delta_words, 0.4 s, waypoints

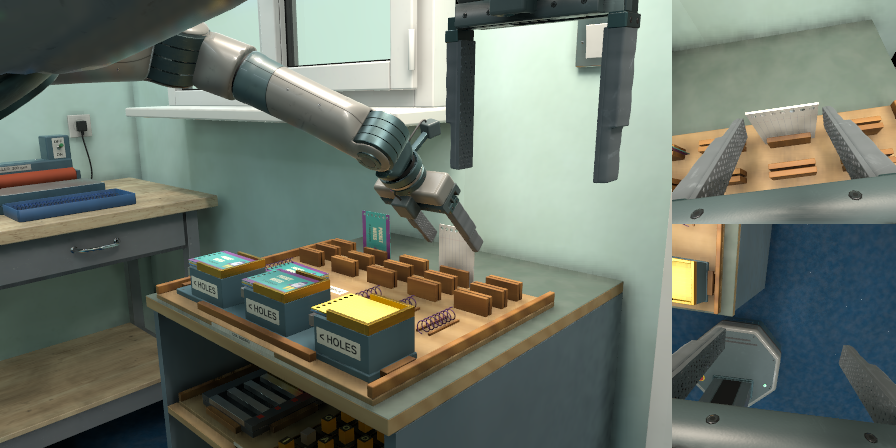R 169 70 528, 0 100 0, 69 0 -72, 128. L 194 263 999, 51 71 49, 68 0 -73, 86. Base. Camera 360, -1 23 97, 100 3 0

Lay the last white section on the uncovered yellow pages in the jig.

R right 0 L up 15 close 14 B500500500
